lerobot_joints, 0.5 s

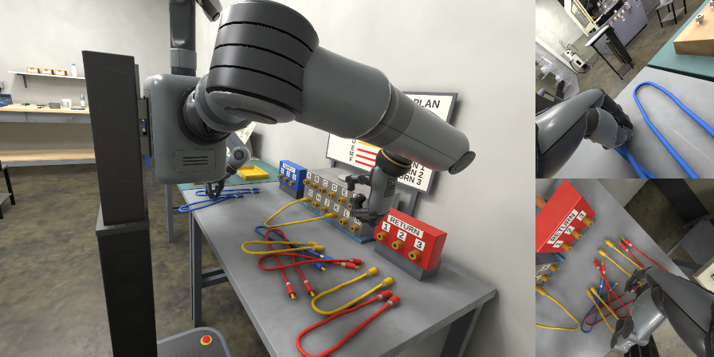R joints 106 126 -123 114 -60 77 -97, 366 -330 1056, -8 87 -49, 4 -49 -87, 29, tips 17 15 108, 27 78 109, 6 44 75, -13 40 67. L joints 63 87 -106 120 -88 78 27, 233 313 836, 0 0 -100, 97 -26 0, 0, tips 17 -41 123, 24 -52 125, 6 -50 124, -13 -41 61. Torso joints 686. Base. Camera -91 -737 1279, 46 83 -30, 88 -46 8
{"right_j1.pos": 106.4, "right_j2.pos": 125.8, "right_j3.pos": -122.6, "right_j4.pos": 113.8, "right_j5.pos": -60.2, "right_j6.pos": 77.2, "right_j7.pos": -97.4, "right_grip.pos": 31, "right_thumb_x.pos": 17.4, "right_thumb_y.pos": 14.9, "right_thumb_z.pos": 108.1, "right_index_x.pos": 26.8, "right_index_y.pos": 77.7, "right_index_z.pos": 108.8, "right_middle_x.pos": 5.6, "right_middle_y.pos": 43.7, "right_middle_z.pos": 74.9, "right_ring_x.pos": -13.1, "right_ring_y.pos": 40.3, "right_ring_z.pos": 66.7, "left_j1.pos": 63.3, "left_j2.pos": 87.3, "left_j3.pos": -106.1, "left_j4.pos": 119.7, "left_j5.pos": -87.9, "left_j6.pos": 78.0, "left_j7.pos": 26.9, "left_grip.pos": 0, "left_thumb_x.pos": 16.6, "left_thumb_y.pos": -40.8, "left_thumb_z.pos": 122.9, "left_index_x.pos": 23.9, "left_index_y.pos": -51.8, "left_index_z.pos": 124.6, "left_middle_x.pos": 5.6, "left_middle_y.pos": -49.9, "left_middle_z.pos": 124.0, "left_ring_x.pos": -13.3, "left_ring_y.pos": -41.3, "left_ring_z.pos": 61.0, "t1.pos": 685.6, "forward.pos": 0.0, "left.pos": 0.0, "turn_left.pos": 0.0}

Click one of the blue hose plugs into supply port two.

{"right_j1.pos": 106.4, "right_j2.pos": 125.6, "right_j3.pos": -122.6, "right_j4.pos": 113.6, "right_j5.pos": -60.1, "right_j6.pos": 77.3, "right_j7.pos": -97.4, "right_grip.pos": 30, "right_thumb_x.pos": 17.4, "right_thumb_y.pos": 14.4, "right_thumb_z.pos": 107.4, "right_index_x.pos": 27.3, "right_index_y.pos": 77.8, "right_index_z.pos": 108.8, "right_middle_x.pos": 5.6, "right_middle_y.pos": 43.8, "right_middle_z.pos": 75.4, "right_ring_x.pos": -13.2, "right_ring_y.pos": 40.5, "right_ring_z.pos": 67.2, "left_j1.pos": 64.8, "left_j2.pos": 75.8, "left_j3.pos": -102.3, "left_j4.pos": 113.5, "left_j5.pos": -83.2, "left_j6.pos": 80.3, "left_j7.pos": 31.6, "left_grip.pos": 0, "left_thumb_x.pos": 21.6, "left_thumb_y.pos": -73.6, "left_thumb_z.pos": 106.7, "left_index_x.pos": 21.9, "left_index_y.pos": -32.8, "left_index_z.pos": 116.6, "left_middle_x.pos": 5.6, "left_middle_y.pos": -33.6, "left_middle_z.pos": 114.9, "left_ring_x.pos": -13.3, "left_ring_y.pos": -42.3, "left_ring_z.pos": 57.9, "t1.pos": 685.1, "forward.pos": -0.1, "left.pos": 0.0, "turn_left.pos": 0.0}
